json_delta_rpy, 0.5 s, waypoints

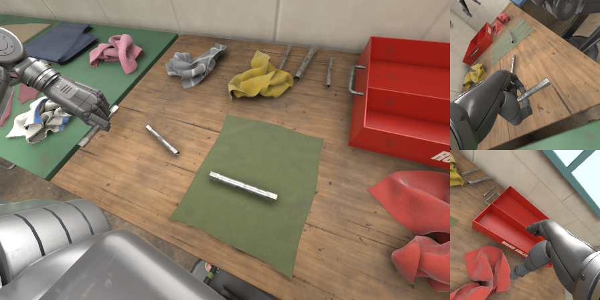R 458 -221 1004, 0 0 -100, 99 10 0, 96, tips 15 -12 123, 21 106 124, 4 106 125, -13 107 122, -28 104 102. L 263 518 834, 0 0 -100, -14 99 0, 3, tips 18 -33 106, 19 -59 108, 6 -45 63, -10 -42 56, -22 -42 51. Base. Head 30 47. Camera 176 41 1193, 40 34 -85, 49 -87 -12

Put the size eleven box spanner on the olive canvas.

{"right": {"position": {"x": 0.0, "y": -0.3, "z": -0.1}}, "left": {"position": {"x": 73.9, "y": -151.7, "z": 37.1}, "rotation": {"roll": 11.4, "pitch": 3.3, "yaw": 32.4}, "grip": 0.00, "thumb": {"thumb_x": 0.5, "thumb_y": -5.5, "thumb_z": -3.0}, "index": {"index_x": 0.9, "index_y": 6.0, "index_z": -2.6}, "middle": {"middle_x": 0.0, "middle_y": 0.0, "middle_z": -0.1}, "ring": {"ring_x": -0.4, "ring_y": 0.5, "ring_z": 0.4}, "little": {"little_x": 0.4, "little_y": -0.1, "little_z": 0.1}}}
